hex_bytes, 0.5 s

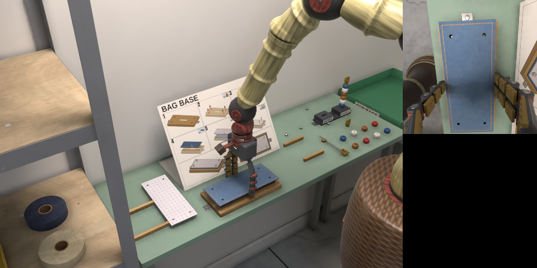R 97 930 1068, 0 100 -1, -53 1 85, 99. Base. Camera 975, -2 57 82, 100 4 0

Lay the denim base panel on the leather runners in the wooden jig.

80480388E8008008004B9800800800
